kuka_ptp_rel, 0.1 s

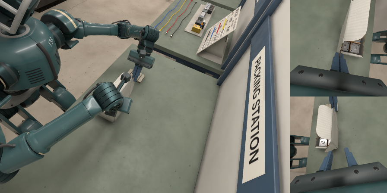R joints 99 32 -75 87 -64 86 -39, 476 -48 198, -7 50 -86, 99 14 0, 38. L joints 78 46 -54 97 -74 97 -41, 463 157 155, -4 -49 -87, -100 8 0, 2. Torso joints 254. Base. Camera 630 -414 747, -11 64 -76, 92 35 16

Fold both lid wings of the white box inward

R: PTP_REL {A1 -1.20, A2 0.13, A3 -0.38, A4 1.12, A5 -0.99, A6 -1.27, A7 0.27}
R: GRIP(33.9)
L: GRIP(0.0)
